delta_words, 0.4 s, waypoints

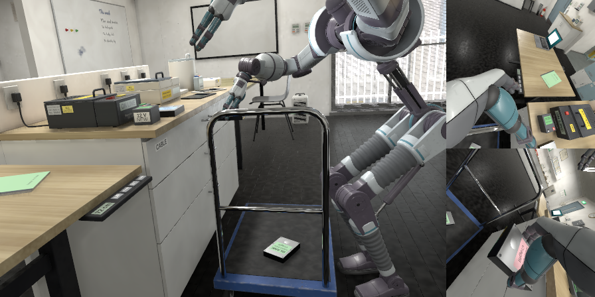R 7 273 1588, -47 88 10, -25 -2 -97, 96, tips 22 1 154, 30 117 155, 5 118 155. L -65 -68 1141, -64 64 43, 19 -41 89, 119, tips 21 14 152, 30 -130 154, 6 -130 154. Camera 1048, -2 27 96, 100 8 0

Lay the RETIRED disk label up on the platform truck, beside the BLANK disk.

R right 50 down 146 near 20 tipaway 0 close 15t500535498i499477501m501489500 L right 0
